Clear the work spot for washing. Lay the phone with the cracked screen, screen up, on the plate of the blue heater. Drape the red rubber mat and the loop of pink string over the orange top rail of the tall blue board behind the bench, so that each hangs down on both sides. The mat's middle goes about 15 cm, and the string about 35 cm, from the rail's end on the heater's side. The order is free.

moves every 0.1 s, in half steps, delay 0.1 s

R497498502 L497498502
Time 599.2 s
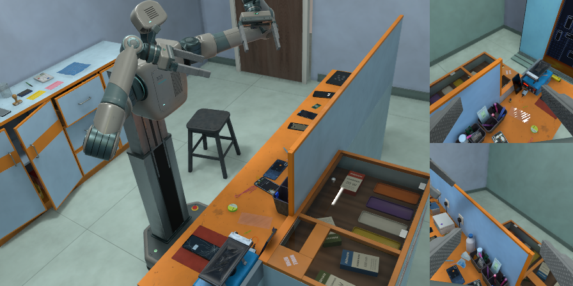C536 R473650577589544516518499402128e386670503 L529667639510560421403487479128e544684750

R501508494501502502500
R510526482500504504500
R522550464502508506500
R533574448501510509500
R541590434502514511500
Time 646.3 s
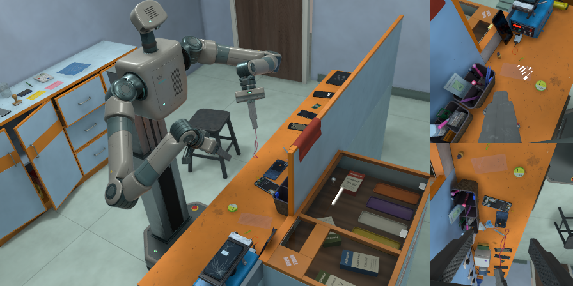C536 R474736558537579549420500561090e383736514 L514750616506582442400505497000e545722727

hold
hold
hold
hold
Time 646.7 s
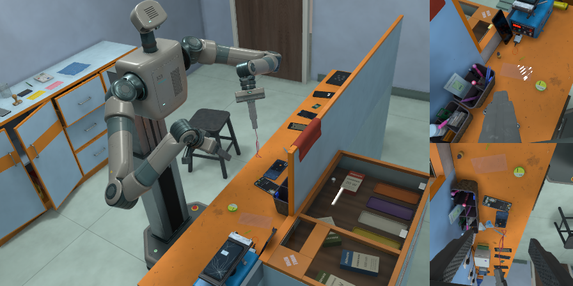C536 R474736558537579549420500561090e383736514 L514750616506582442400505497000e545722727

hold
hold
hold
hold
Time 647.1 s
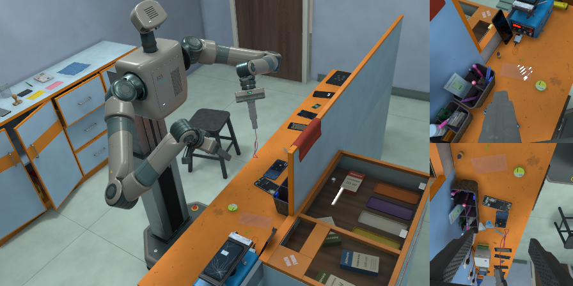C536 R474736558537579549420500561090e383736514 L514750616506582442400505497000e545722727

hold
hold
hold
hold
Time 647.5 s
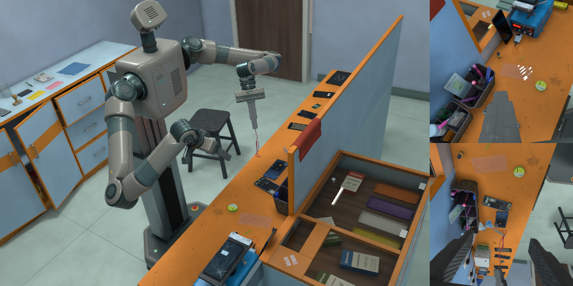C536 R474736558537579549420500561090e383736514 L514750616506582442400505497000e545722727

hold
hold
L507478503500494500500
L518454503499488498500
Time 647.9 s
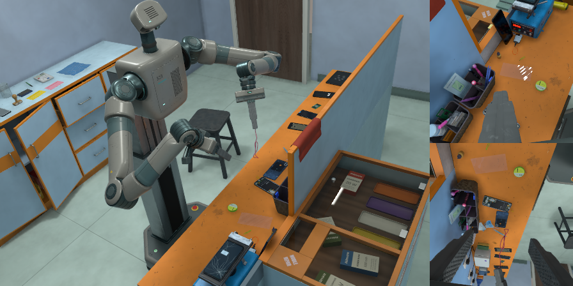C536 R474736558537579549420500561090e383736514 L514750616506582442400505497000e545722727

L534420505497480499500
L545400507497474499500e522438486
L553382509496468500500e523424481
L558374509494466499500e523420481
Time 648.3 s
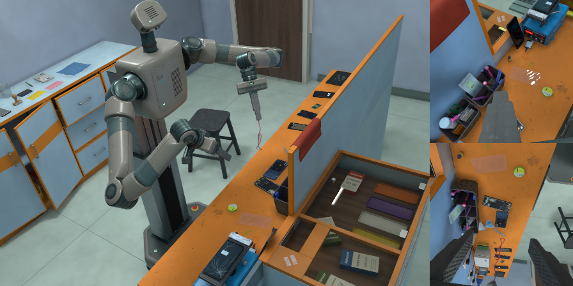C536 R474736558537579549420500561090e383736514 L520736617513581442401505485000e547716725

L559370510494466499500
L559370510494466499500
L559370510496466500500
L559372510496464500500
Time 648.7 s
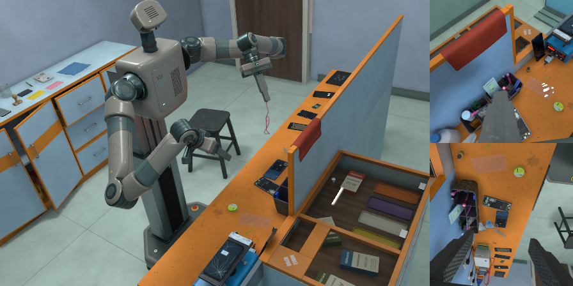C536 R474736558537579549420500561090e383736514 L532711618527579444408505462000e552698721

L557370511494464499500e509400480
L557372511496466498500e502386489
L557370511496466498500e496370505
L558370513494466499500e488372507
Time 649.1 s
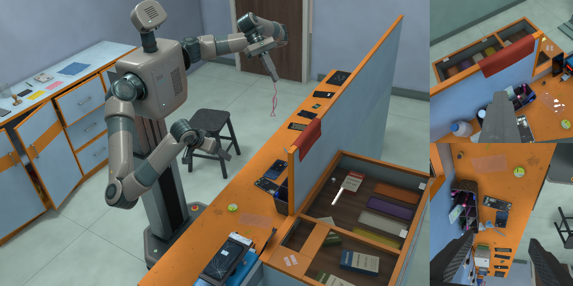C536 R474736558537579549420500561090e383736514 L543689620538577449417504444000e552679718

L561372511494466499500e483378506
L566374508494466499500e478384502
L574380501494468499500e477398491
L579384495494470499500e474402488
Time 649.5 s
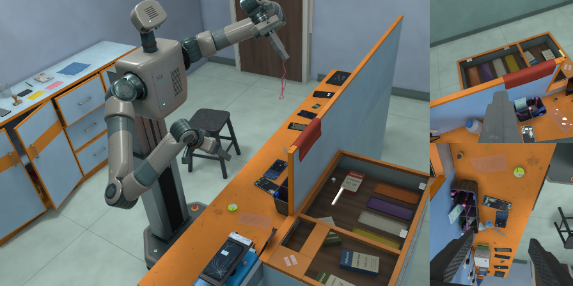C536 R474736558537579549420500561090e383736514 L554667621548576456431502428000e549658719

R498498501 L589394486496474498500e478422476
L596404479496476498500e482438460
L606422469496482498500
L613440457498486497500
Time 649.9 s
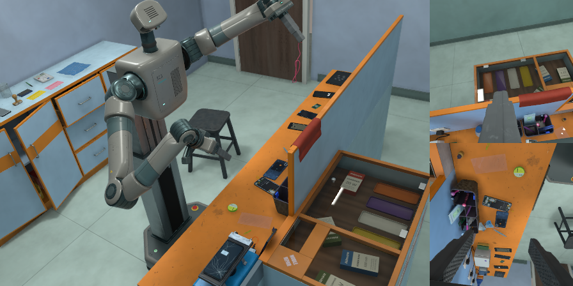C536 R474736558537579549420500561090e383736514 L571650617554575462442500418000e545645714

L618460447
L621476440
L618498439499500498500
L610524442
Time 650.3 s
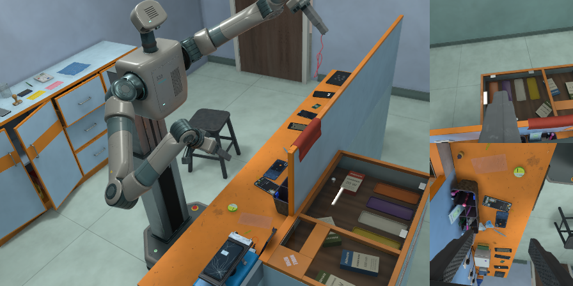C536 R474736558537579549420500561090e383736514 L592645608555575464445500417000e544643701

L582566457500500500500
L551604475
L521630492503500501500
L504638502501500502500
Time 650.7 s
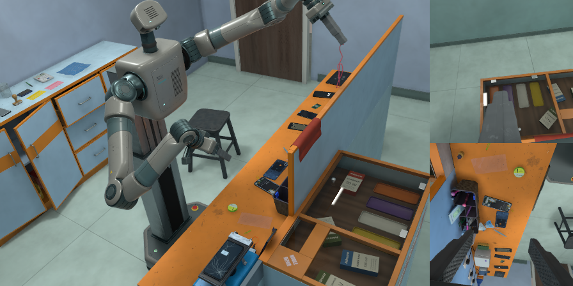C536 R474736558537579549420500561090e383736514 L603659601554576465445500416000e547651697

L495638508502500503500
L493640507503500505500
L491638508503502505500
L488638507503502505500
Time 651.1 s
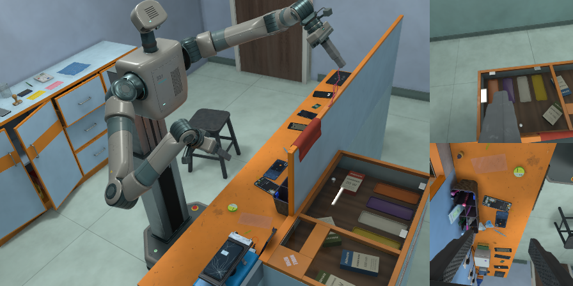C536 R474736558537579549420500561090e383736514 L603681602553578466445501416000e550661701

L477632517503500505500
L464624525503500505500
L445606540503500505500
L429590552504500507500
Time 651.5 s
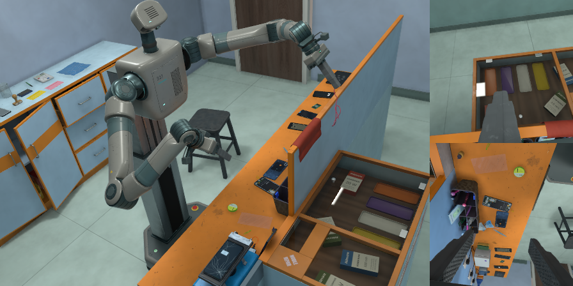C536 R474736558537579549420500561090e383736514 L597706606551580467445501417000e553676709

L419576559504500507500
L419572559504500507500
L434580549
L451594536502500506500
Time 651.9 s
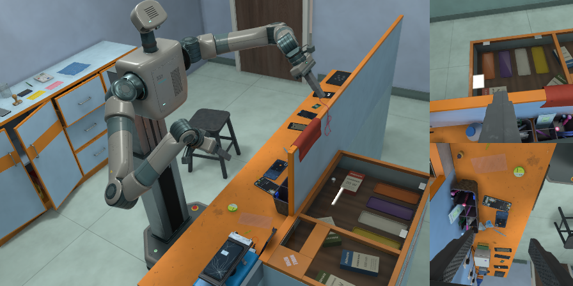C536 R474736558537579549420500561090e383736514 L585718614549582469445501417000e553681717

L474606519
L492610505
L503610498
L508604495e497550495
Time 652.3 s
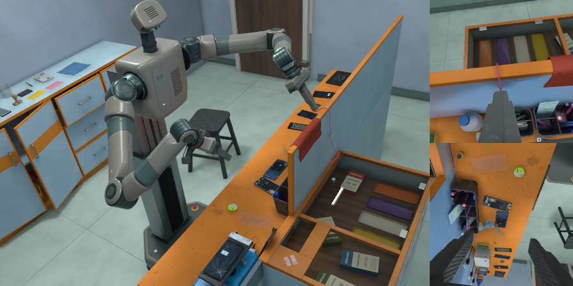C536 R474736558537579549420500561090e383736514 L582739617547583469445500417000e552693722

L508586495
L505566497
L502538499
hold
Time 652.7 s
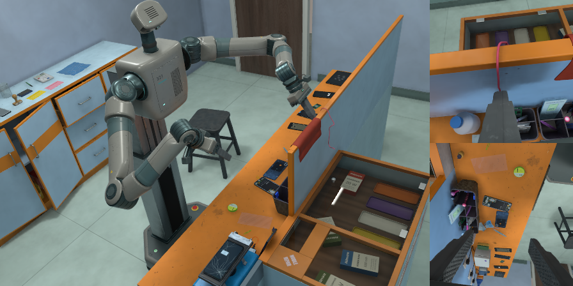C536 R474736558537579549420500561090e383736514 L583752616546583469445500417000e551699722

hold
hold
hold
hold
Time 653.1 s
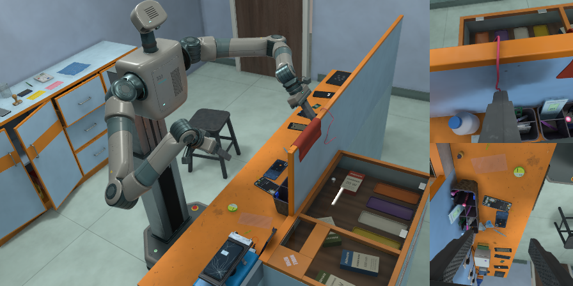C536 R474736558537579549420500561090e383736514 L583753616547583469445500417000e551699722

L498496501
hold
L498496501
hold
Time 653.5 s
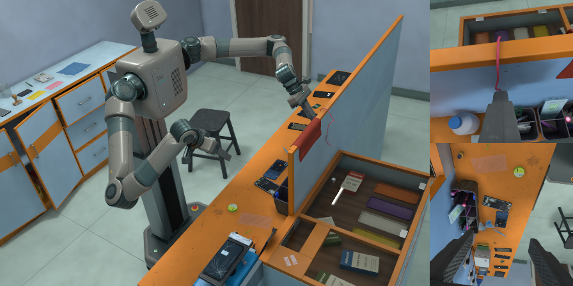C536 R474736558537579549420500561090e383736514 L583752616546583469445500417000e551699722

hold
hold
hold
hold
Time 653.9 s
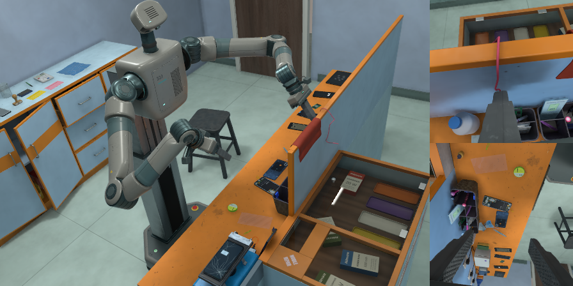C536 R474736558537579549420500561090e383736514 L583752616547583469445500417000e551699722

hold
hold
hold
hold
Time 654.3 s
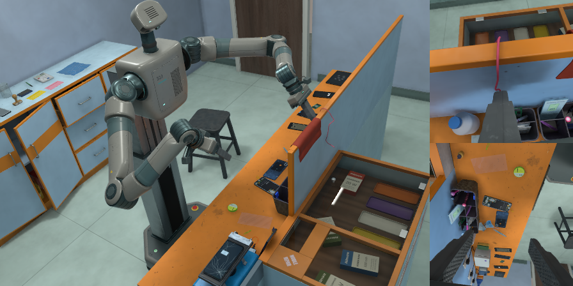C536 R474736558537579549420500561090e383736514 L583752616547583469445500417000e551699722

L502508515
L508520528
L514544534
L515560528
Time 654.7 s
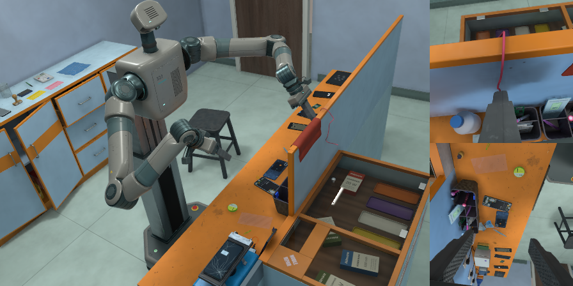C536 R474736558537579549420500561090e383736514 L584755618547583469445500417000e551700724

L513562518
L509548506500500500540
L506528501502500499540
L500512500502500499535
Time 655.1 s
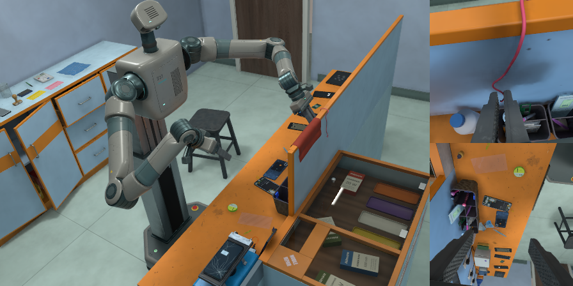C536 R474736558537579549420500561090e383736514 L587765621546583469445500417025e549705727

hold
hold
hold
hold
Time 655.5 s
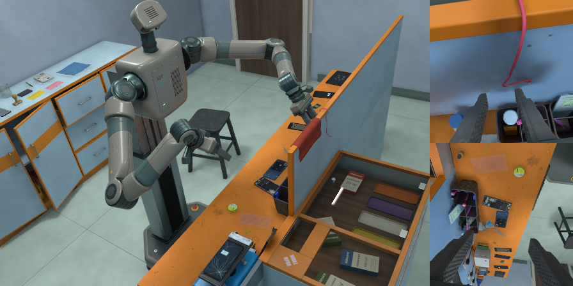C536 R474736558537579549420500561090e383736514 L587766621547583470445501417044e549706727

hold
L485494510
L467488523e498488523
L445476540
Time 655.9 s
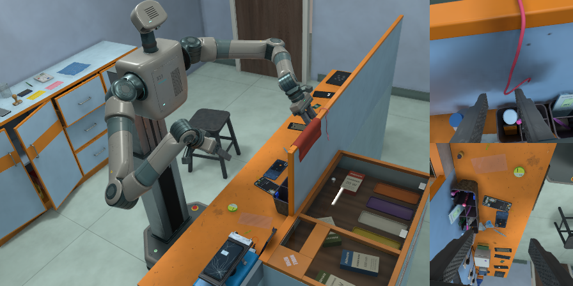C536 R474736558537579549420500561090e383736514 L585765622547583470445501417044e549706727

L429464552
L420448558498500501500
L424432555
L433420547
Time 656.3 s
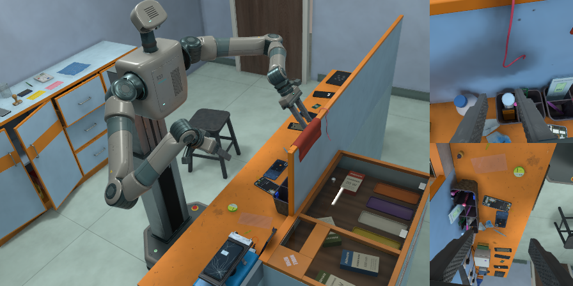C536 R474736558537579549420500561090e383736514 L574759630547583469445500417044e548703735

L442418539
L455432531
L467448523e499472510
L481470515e500480504
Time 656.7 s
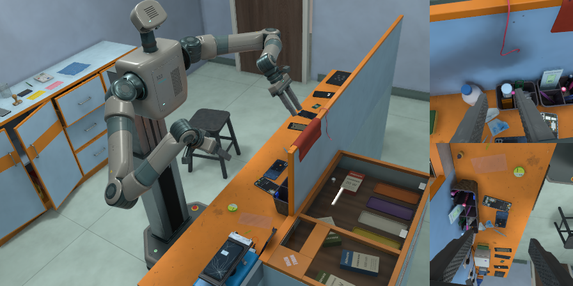C536 R474736558537579549420500561090e383736514 L564745637547583469445500417044e547696742

hold
hold
hold
hold
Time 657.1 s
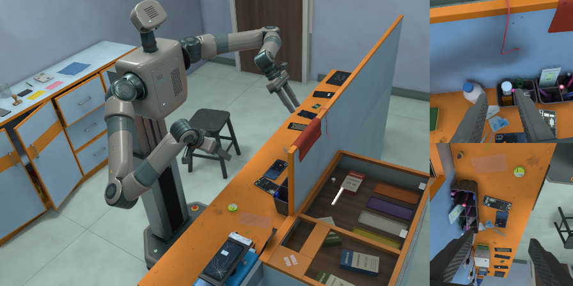C536 R474736558537579549420500561090e383736514 L563744638546583469445500417044e547694742

hold
hold
hold
hold
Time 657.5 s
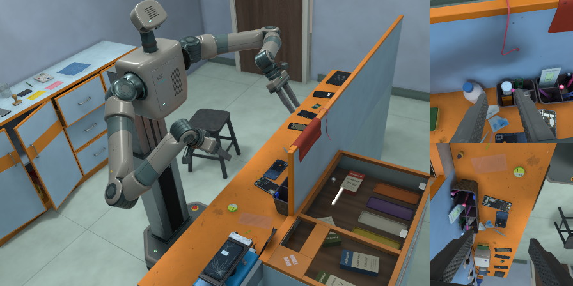C536 R474736558537579549420500561090e383736514 L563744638546583469445500417044e547694742

hold
hold
hold
hold
